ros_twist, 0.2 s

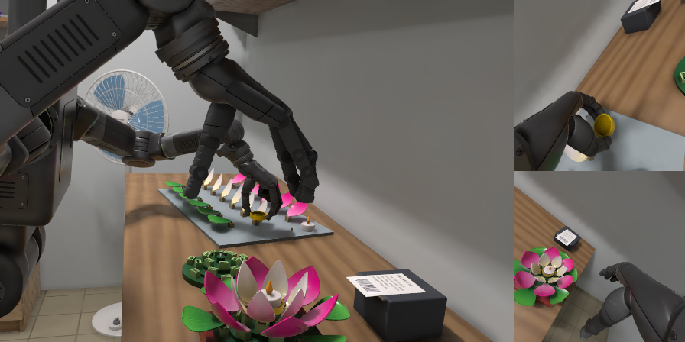R 329 -462 302, 0 0 -100, 100 0 0, 96, tips 15 -12 123, 21 106 124, 4 106 125, -13 107 122, -28 104 102. L 530 187 69, -1 0 -100, -89 46 1, 38, tips 15 -18 124, 24 -72 125, 6 -70 125, -10 -42 56, -22 -42 51. Base. Camera 209 -941 425, 26 94 -21, 97 -25 6

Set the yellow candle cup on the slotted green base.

right_twist: {linear: {x: 0.001, y: 0.002, z: 0.001}, angular: {x: 0.00, y: 0.00, z: 0.00}}
right_gripper: {position: 0.096}
right_thumb: {thumb_x: 0.000, thumb_y: 0.000, thumb_z: 0.000}
right_index: {index_x: 0.000, index_y: 0.000, index_z: 0.000}
right_middle: {middle_x: 0.000, middle_y: 0.000, middle_z: 0.000}
right_ring: {ring_x: 0.000, ring_y: 0.000, ring_z: 0.000}
right_little: {little_x: 0.000, little_y: 0.000, little_z: 0.000}
left_twist: {linear: {x: -0.113, y: -0.168, z: 0.098}, angular: {x: -0.01, y: 0.00, z: 1.17}}
left_gripper: {position: 0.023}
left_thumb: {thumb_x: 0.000, thumb_y: 0.000, thumb_z: 0.000}
left_index: {index_x: 0.000, index_y: 0.000, index_z: 0.000}
left_middle: {middle_x: 0.000, middle_y: 0.000, middle_z: 0.000}
left_ring: {ring_x: 0.000, ring_y: 0.000, ring_z: 0.000}
left_little: {little_x: 0.000, little_y: 0.000, little_z: 0.000}
cmd_vel: {linear: {x: 0.000, y: 0.000}, angular: {z: 0.00}}
